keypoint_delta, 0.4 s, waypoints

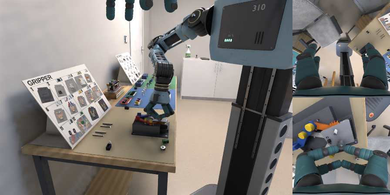R 50 339 660, -10 98 -17, 86 0 -50, 9, tips 19 -13 109, 19 13 109, -19 6 105, -19 -7 105. L -17 -46 293, 0 100 0, -50 0 87, 112, tips 19 66 131, 19 -66 131, -19 -66 131, -19 66 131. Base. Camera 401, 0 33 94, 100 0 0

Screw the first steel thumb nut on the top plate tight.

R501501500496499526461499519t500501499i500498499m500499500r500501500 L500500500500499501500499501 B500500500
